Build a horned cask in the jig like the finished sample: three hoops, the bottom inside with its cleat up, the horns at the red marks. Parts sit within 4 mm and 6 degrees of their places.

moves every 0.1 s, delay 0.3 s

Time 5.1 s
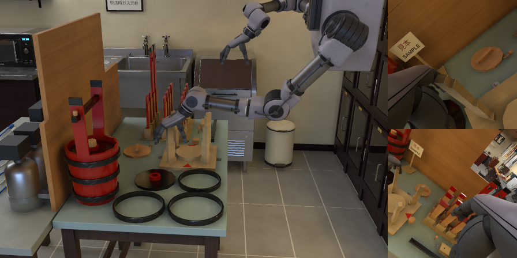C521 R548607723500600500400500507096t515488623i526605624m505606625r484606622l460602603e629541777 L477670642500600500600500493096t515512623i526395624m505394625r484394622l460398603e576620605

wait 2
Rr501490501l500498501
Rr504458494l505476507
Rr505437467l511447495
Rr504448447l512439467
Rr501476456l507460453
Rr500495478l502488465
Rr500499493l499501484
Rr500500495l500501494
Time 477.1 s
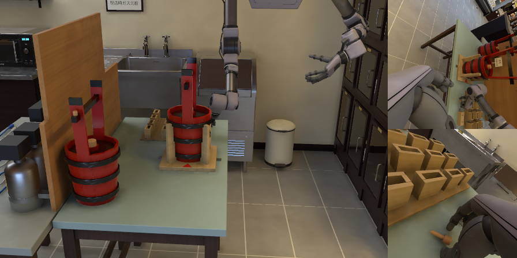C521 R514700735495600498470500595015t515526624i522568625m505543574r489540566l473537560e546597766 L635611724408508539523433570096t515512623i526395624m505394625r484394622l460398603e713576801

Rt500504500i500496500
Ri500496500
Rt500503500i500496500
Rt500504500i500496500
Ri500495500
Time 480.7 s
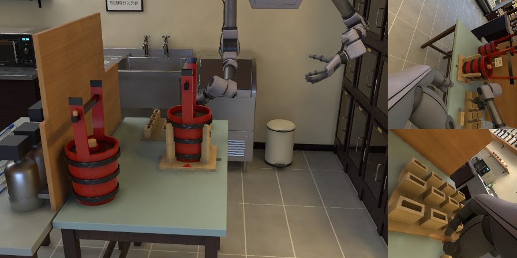C521 R504674735502596529414487550000t514535624i521557625m505544567r489540559l473537554e546600781 L635611724408508539523433570096t515512623i526395624m505394625r484394622l460398603e713576801

R495475493512474504500
R496475494512473505500
R496475494512473506500
R497475494511473507500
R497475493510473508500
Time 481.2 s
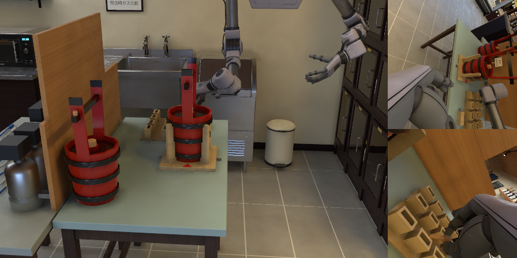C521 R500659732480586547402479498000t514535624i521557625m505544567r489540559l473537554e551601787 L635611724408508539523433570096t515512623i526395624m505394625r484394622l460398603e713577801

R498476495509474509500
R497476495508474510500
R497476495507473511500
R497476494506473511500
R498475494505472512500
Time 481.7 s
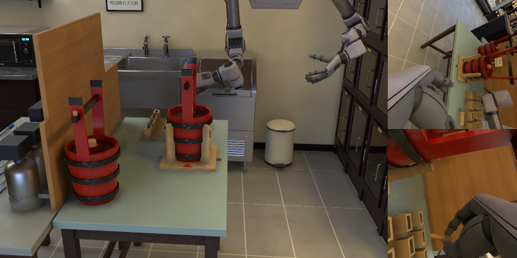C521 R497644728445571545420472447000t514535624i521557625m505544567r489540559l473537554e555600799 L635611724408508539524433570096t515512623i526395624m505394625r484394622l460398603e713577801

R498475494503472513500
R497476495501473513500
R496477494500473513500
R497477494500473512500
R497477494499473512500
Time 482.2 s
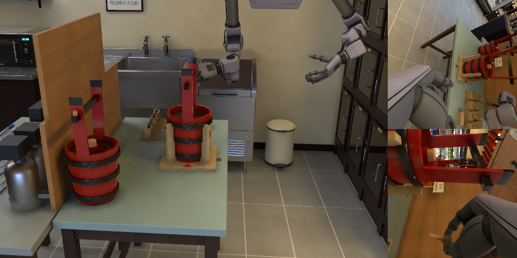C521 R495630724416551515464467413000t514535624i521557625m505544567r489540559l473537554e553597817 L635611724408508539524433570096t515512623i526395624m505394625r484394622l460398603e713576801

R497476493497473512500
R497477492495473512500
R498478490494472512500
R498478490494472511500
R498478489493473510500
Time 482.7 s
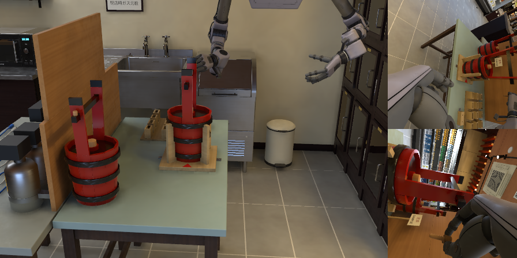C521 R493616719409529470518463409000t514535624i521557625m505544567r489540559l473537554e530589834 L635611724408508539523433570096t515512623i526395624m505394625r484394622l460398603e713576801

R498479487492473509500
R500481484491473508500
R502483483490473508500
R505489481489474507500
R507495481490477505500
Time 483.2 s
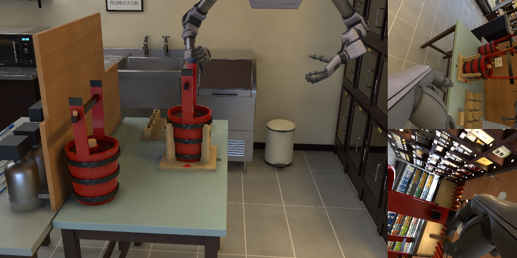C521 R494603712432505427567462436000t514535624i521557625m505544567r489540559l473537554e493571832 L635611724408508539523433570096t515512623i526395624m505394625r484394622l460398603e713576801

R506500487493484503500
R504502492496490502500
R502502496498495501500
R501500498500498500500
hold
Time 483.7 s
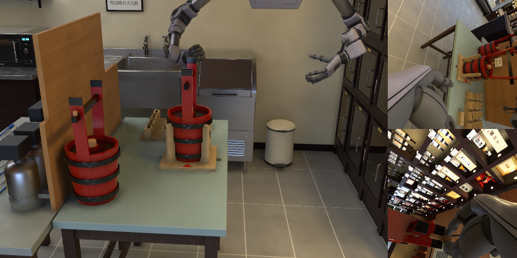C521 R498597702470483406590463478000t514535624i521557625m505544567r489540559l473537554e481567819 L635611724408508539523433570096t515512623i526395624m505394625r484394622l460398603e713576801

hold
R501500501501502500500
R501500501502503500500
R502500500503504500500
R502499499503504499500
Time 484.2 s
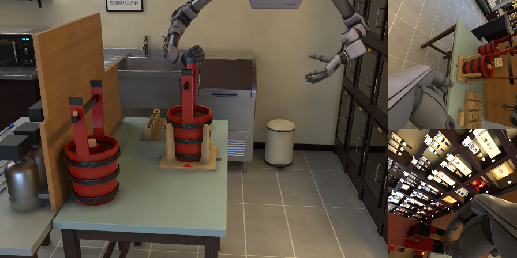C521 R499597701475482405592464483000t514535624i521557625m505544567r489540559l473537554e482568818 L635611724408508539523433570096t515512623i526395624m505394625r484394622l460398603e713576801

R501500500
hold
hold
hold
R500502499500500501500
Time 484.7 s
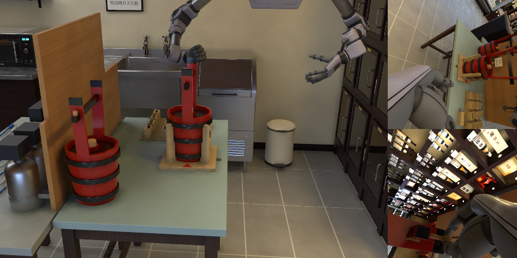C521 R499597701469486406590464476000t514535624i521557625m505544567r489540559l473537554e482567819 L635611724408508539523433570096t515512623i526395624m505394625r484394622l460398603e713576801

R499505497
R499505497501500501500
R500503498
R500503499501500500500
R500503500
R500502500501500500500
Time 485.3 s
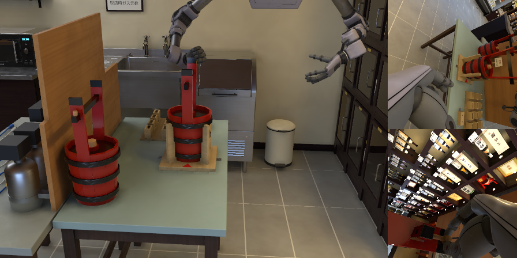C521 R499599700469486406590465476000t514535624i521557625m505544567r489540559l473537554e483569819 L635611724408509539523433570096t515512623i526395624m505394625r484394622l460398603e713576801

hold
hold
R500501499502499499500
R499502499503499499500
R499502499504499499500
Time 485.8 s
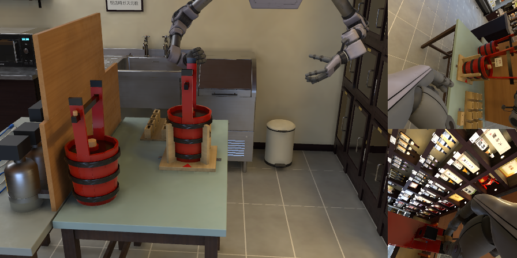C521 R499600700469488406591466475000t514535624i521557625m505544567r489540559l473537554e483569819 L635611724408508539523433570096t515512623i526395624m505394625r484394622l460398603e713576801

R500502499504499499500
R500502499504499500500
R500503499504500500500
R500504499504500499500
R500506499504500499500
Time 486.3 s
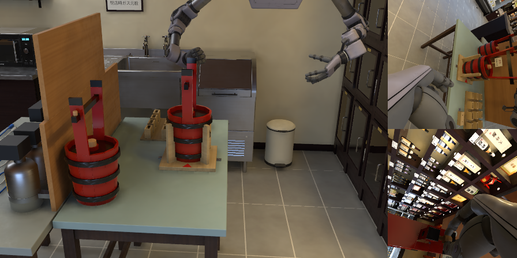C521 R499601699471493405590466475000t514535624i521557625m505544567r489540559l473537554e481567818 L635611724408508539523433570096t515512623i526395624m505394625r484394622l460398603e713576801

R500507499504500500500
R500507499504500500500
hold
R500501500501500500500
hold
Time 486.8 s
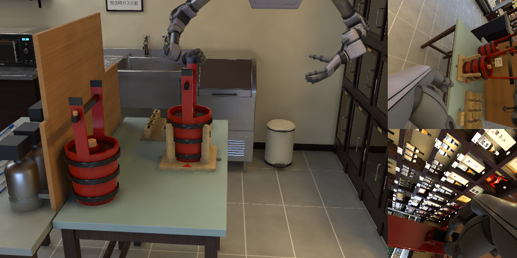C521 R499604699471501404590467472000t514535624i521557625m505544567r489540559l473537554e480566818 L635611724408508539523433570096t515512623i526395624m505394625r484394622l460398603e713576801

hold
R498501500
R497501500
hold
hold
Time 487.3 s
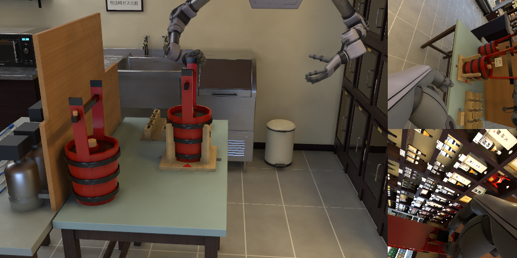C521 R499605698471503404590468472000t514535624i521557625m505544567r489540559l473537554e480566818 L635611724408508539523433570096t515512623i526395624m505394625r484394622l460398603e713576801

R500500500
hold
hold
Rt502505499i500495498
R500499500t499500500i500499500
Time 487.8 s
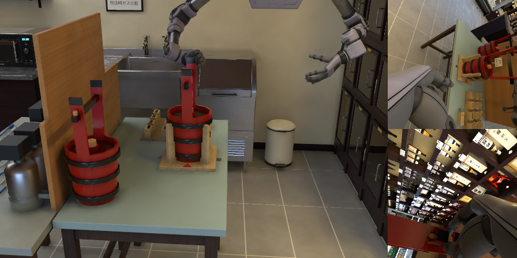C521 R498605698471503404590468472000t514535624i521557625m505544567r489540559l473537554e480566818 L635611724408508539523433570096t515512623i526395624m505394625r484394622l460398603e713576801

Rt500499500i500501500
R500499500
R500498500t501499500i500501500
R501498502i500501500
R504500512t500495500i500505500
R506503523501501499500t501491500i501509500m500500504r500500503l500500503
R503506527505507498500t501489500i501512500m500500505r500500505l500501504
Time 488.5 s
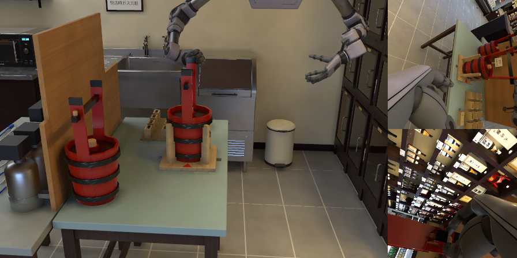C521 R498605698471503404590468472003t514533624i521559626m505544567r489540559l473537554e480565818 L635611724408508539523433570096t515512623i526395624m505394625r484394622l460398603e713576801

R496508526510514496500m500500506r500500506
R489510526513518493500l500501502
R484513524513520491500l500500502
R482515522513522490500m500500501r500500501l500500501
R482516522513523489500m500500501
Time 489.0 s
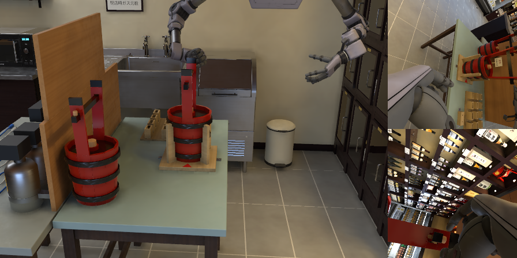C521 R498607710461512409585468459019t515523624i523570626m505543572r489540563l473537558e479559826 L635611724408508539523433570096t515512623i526395624m505394625r484394622l460398603e713576801

R481517521512523487500
R481516519511521487500
R483515515509519488500
R488513511505515491500
R494508505502508495500
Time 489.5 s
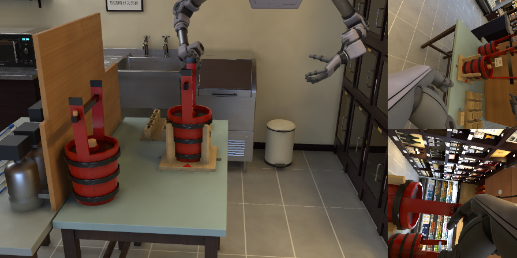C521 R487617723435543437555469422021t515521624i523572626m505543574r489540566l473537559e485559837 L635611724408508539523433570096t515512623i526395624m505394625r484394622l460398603e713576801

R498502502501503499500
hold
hold
R500500499
B504500498
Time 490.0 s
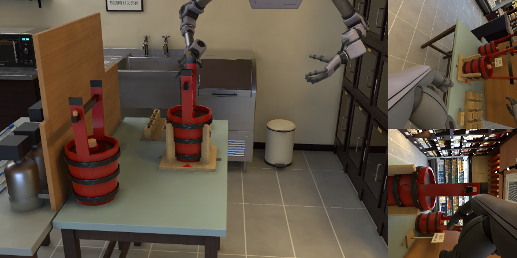C521 R482623729431558457532472410021t515521624i523572626m505543574r489540566l473537559e492563841 L635611724408508539523433570096t515512623i526395624m505394625r484394622l460398603e713576801

B510500496
B517500493
B524500489
B531500486
B537500484
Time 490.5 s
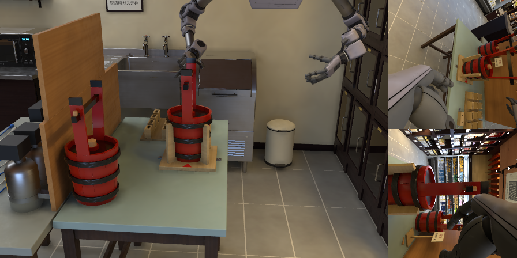C521 R481623728430558458532472409021t515521624i523572626m505543574r489540566l473537559e492564840 L635611723408508539524433570096t515512623i526395624m505394625r484394622l460398603e713576798

B543500481
B548500479
B553500477
B557500475
B561500473
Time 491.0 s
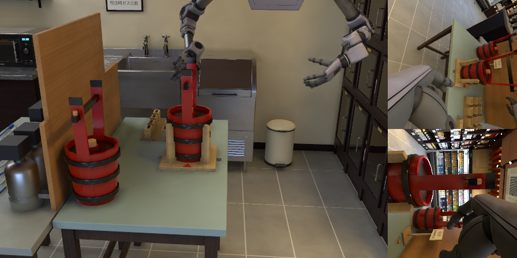C521 R475623717428558462527472408021t515521624i523572626m505543574r489540566l473537559e493564828 L628611703411508544528433569096t515512623i526395624m505394625r484394622l460398603e711576775

B564499472
B568499470
B568499469
B571499468
B572499468
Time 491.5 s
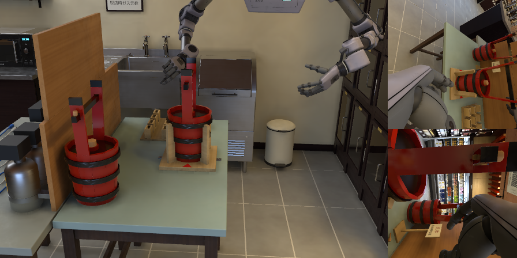C521 R464623697425558469517472406021t515521624i523572626m505543574r489540566l473537559e492563806 L615611669416508553534433566096t515512623i526395624m505394625r484394622l460398603e704577731

B571499469
B570499469
B568499469
B566499470
B564500472
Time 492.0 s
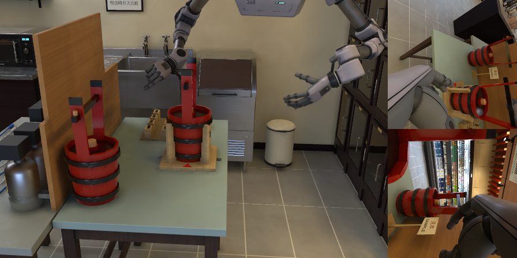C521 R447623676421558478506472404021t515521624i523572626m505543574r489540566l473537559e489563781 L593611629423508563542433561096t515512623i526395624m505394625r484394622l460398603e690577681

B560500474
B557500475
B552500477
B547500479
B541500482
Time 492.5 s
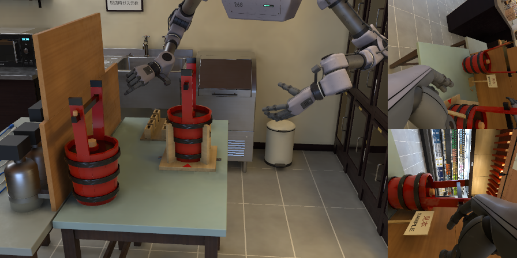C521 R430623658419558487495472404021t515521624i523572626m505543574r489540566l473537559e483563758 L570611595430508571549433556096t515512623i526395624m505394625r484394622l460398603e671577636

B536500484
B530500487
B522500490
B515500493
B509500496
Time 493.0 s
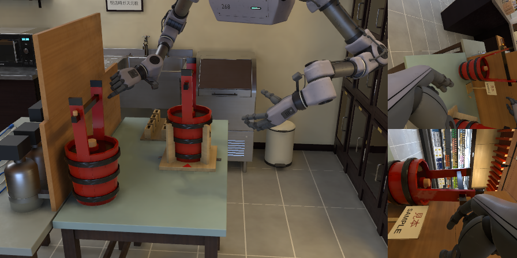C521 R416623647419558493488472405021t515521624i523572626m505543574r489540566l473537559e477564742 L551611573436508576553433552096t515512623i526395624m505394625r484394622l460398603e655577606

hold
hold
hold
hold
R504511503499503493500
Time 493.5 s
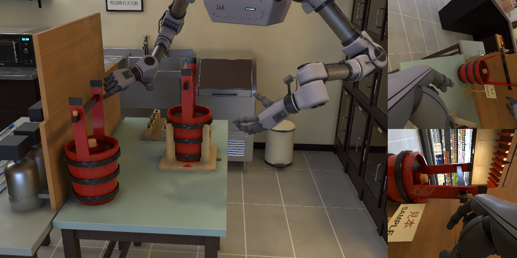C521 R412623643419558495485472405021t515521624i523572626m505543574r489540566l473537559e475564737 L545611567438508578554433551096t515512623i526395624m505394625r484394622l460398603e650577597

R508524507499506485500
R510535508498507480500
R509542509497508478500
R507546509496509477500
R505546508495509477500
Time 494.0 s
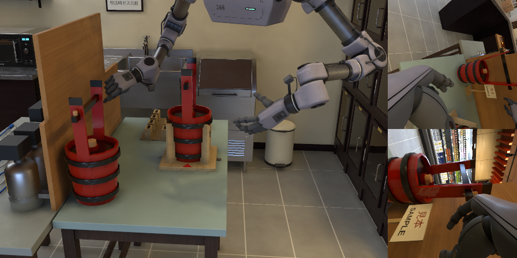C521 R414628645425567499478473406021t515521624i523572626m505543574r489540566l473537559e479566737 L545611567438508578554433551096t515512623i526395624m505394625r484394622l460398603e650577597

R503544507494509478500
R501540507494508480500
R500536506495507483500
R499535505495507484500
R497532504495506485500
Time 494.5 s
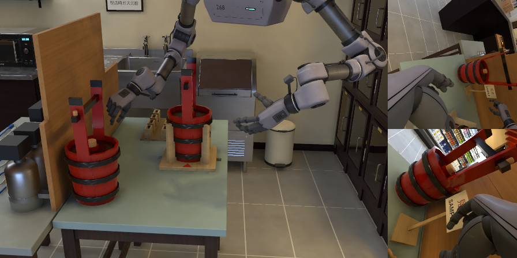C521 R419654650460592501453481414021t515521624i523572626m505543574r489540566l473537559e489577729 L545611567438508578554433551096t515512623i526395624m505394625r484394622l460398603e650576597

R495530503495506486500
R494528502495506487500
R494527502495505488500
R492524501496505489500
R490522500496505489500
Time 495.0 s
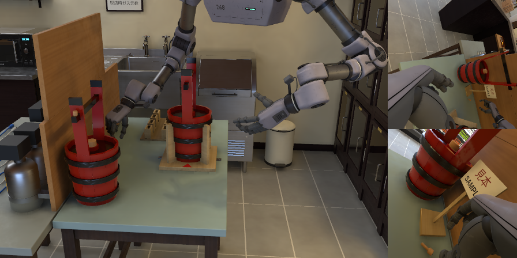C521 R418673652489599495439489422021t515521624i523572626m505543574r489540566l473537559e488584720 L545611567437508578554433551096t515512623i526395624m505394625r484394622l460398603e650576597

R488520500495504490500
R487519499495504491500
R485516498496504491500
R485513496496503491500
R490506498497502495500
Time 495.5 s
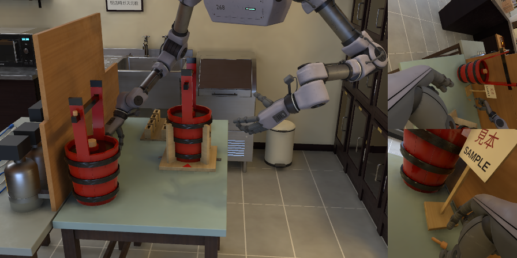C521 R414687652509599485430496428021t515521624i523572626m505543574r489540566l473537559e478588711 L545611567437508578554433551096t515512623i526395624m505394625r484394622l460398603e650576597

hold
R502501501
hold
R500502500
R500509500
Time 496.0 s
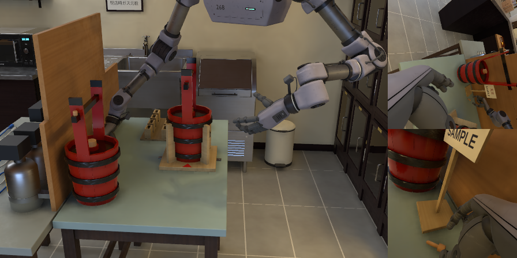C521 R409692650519596479427500432021t515521624i523572626m505543574r489540566l473537559e468588704 L545611567438508578554433551096t515512623i526395624m505394625r484394622l460398603e650576597

R500516500500501500500
R500518499
R500516500
R500509500
hold
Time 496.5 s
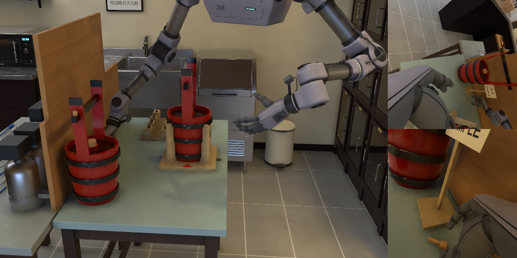C521 R409696650519596479426500432021t515521624i523572626m505543574r489540566l473537559e467589700 L545611567438508578554433551096t515512623i526395624m505394625r484394622l460398603e650576597

R500501501
hold
Rt500500501
Ri500499500
Rt499504500i499495500
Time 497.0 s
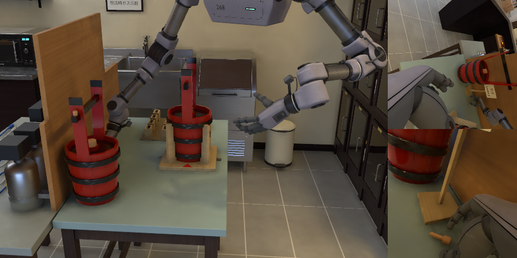C521 R409700650519596479426500433021t515521624i523572626m505543574r489540566l473537559e464590694 L545611567438508578554433551096t515512623i526395624m505394625r484394622l460398603e650576597

Rt499505500
Rt499506500i500495500
Ri500495500
Rt499506500i500495500
R501501499t498507499i499495500
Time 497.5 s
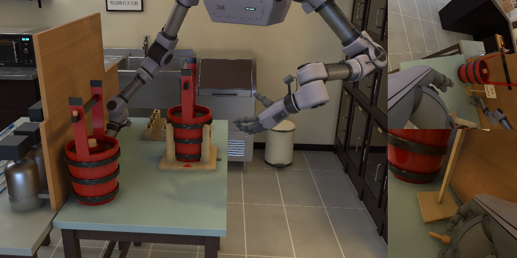C521 R409700651519596479426500433018t516522625i522567626m505543574r489540566l473537559e464590694 L545611567438508578554433551096t515512623i526395624m505394625r484394622l460398603e650576597

Rt498508499i499495500
Rt498509499i499495500
Ri500495500
Rt499507500i500494500
Rt499507500i500494500
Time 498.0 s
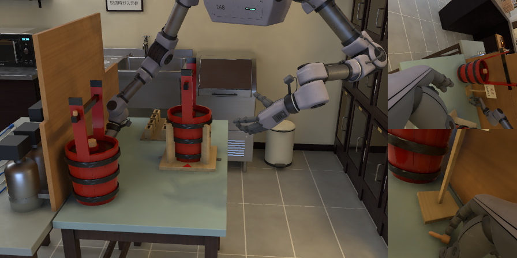C521 R409700651519596479426500433011t516525625i522560626m505543574r489540566l473537559e464590694 L545611567438508578554433551096t515512623i526395624m505394625r484394622l460398603e650577597

Rt499508499i500494500
Rt499510499
Rt499509498i500495498
Rt499513496i499491496m500500498r500500498l500500498
Rt500517494i499488494m500500497r500500497
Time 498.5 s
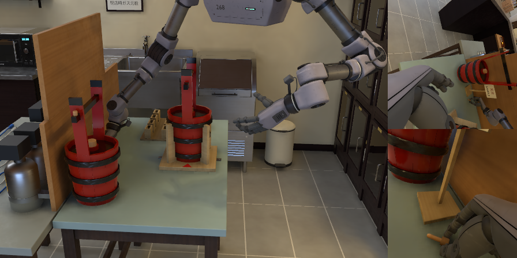C521 R409700651519596479426500433005t516528626i521554626m505543574r489540566l473537559e464590694 L545611567438508578554433551096t515512623i526395624m505394625r484394622l460398603e650576597

Rt500517495m500500497l500500497
Ri499488495m500500497r500500497
Rm500500497r500500497l500500498
Rm500500497l500500498
Rm500500497r500500497l500500498
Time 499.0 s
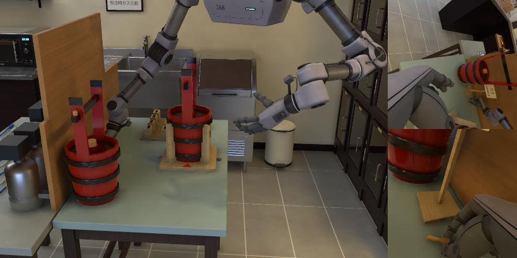C521 R409700651519596479426500433003t515530625i521552625m505543571r489540563l473537557e464590694 L545611567438508578554433551096t515512623i526395624m505394625r484394622l460398603e650577597

hold
Rt502516496m500500497r500501498l500499500
Rt501510498m500500498
hold
hold
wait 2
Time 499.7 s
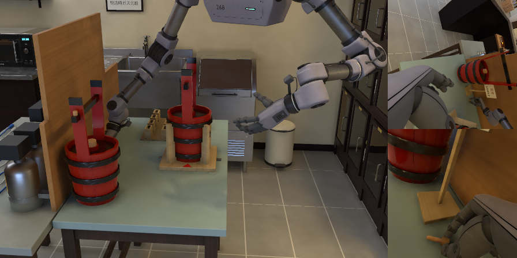C521 R409700651519596479426500433003t515530625i521552626m505544566r488541558l473537554e464590694 L545611567438508578554433551096t515512623i526395624m505394625r484394622l460398603e650576597

Rt501507498
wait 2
Ri499490496
hold
Rt500506499
hold
R502500500
R502490502t501506499i499491496
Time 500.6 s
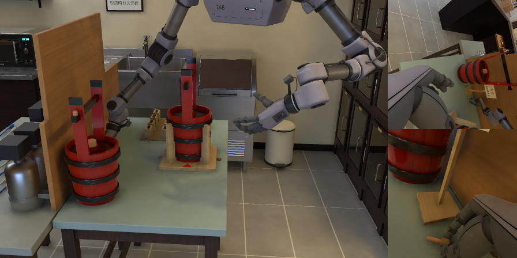C521 R409700650519596479426500433004t515528625i521551625m505544565r488541558l473537555e464590694 L545611567438508578554433551096t515512623i526395624m505394625r484394622l460398603e650576597

R504478503500499500500t502507499
R513469508500494500500i499493497
R524465510500490500500t503509498
R530460506500487501500
R531456498500487501500
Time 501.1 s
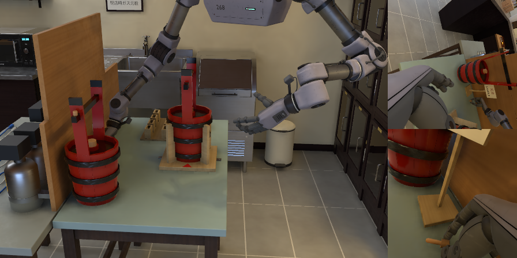C521 R410695651519596480427500432004t514527625i521549625m505544565r488541558l473537555e467589701 L545611567438508578554433551096t515512623i526395624m505394625r484394622l460398603e650576597

R529454493500486500500
R529454490501486500500
R527454487501486500500
R527454485500486500500
R525454484500486500500
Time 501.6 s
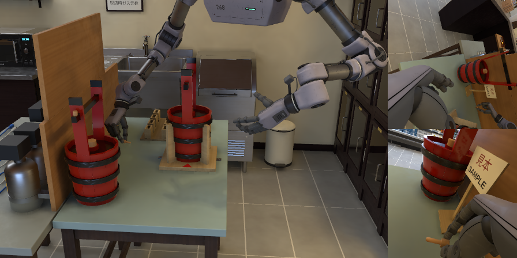C521 R425673653521597486444500417004t515527625i521550625m505544565r488541558l473537555e473576725 L545611567438508578554433551096t515512623i526395624m505394625r484394622l460398603e650576597

R525454482500486500500
R524454480500486500500
R523455478500486500500
R520456477500486500500
R519456475500486500500
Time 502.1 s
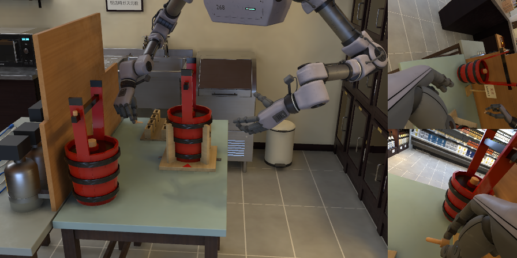C521 R439648646523597493467501406004t515527625i521550625m505544565r488541558l473537555e466560736 L545611567438508578554433551096t515512623i526395624m505394625r484394622l460398603e650576597

R516458471501486500500
R512462468501487500500
R503474469500489500500
R497486473500491500500
R498494483500495500500
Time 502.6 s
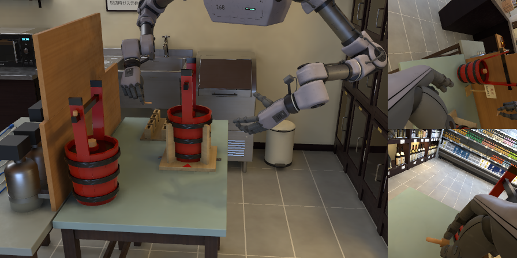C521 R450624633522598500493502400004t515527625i521550625m505544565r488541558l473537555e449548733 L545611567438508578554433551096t515512623i526395624m505394625r484394622l460398603e650576597

R499498495
hold
R500500500499500500500
hold
R500500500
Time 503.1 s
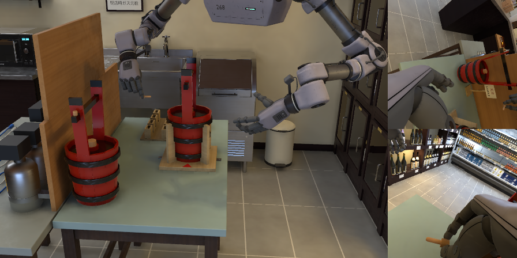C521 R450616622521598503506502400004t515527625i521550625m505544565r488541558l473537555e453565724 L545611567438508578554433551096t515512623i526395624m505394625r484394622l460398603e650576597

hold
B500505498
B501515494
B502525489
B504535485
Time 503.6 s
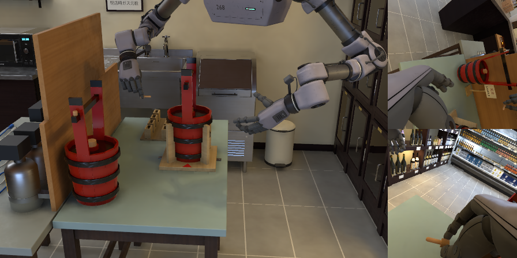C521 R450616622521598502506501400004t515527625i521550625m505544565r488541558l473537555e453564725 L545611567438508578554433551096t515512623i526395624m505394625r484394622l460398603e650576597

B505544482
B506552479
B506558476
B507563474
B507565473
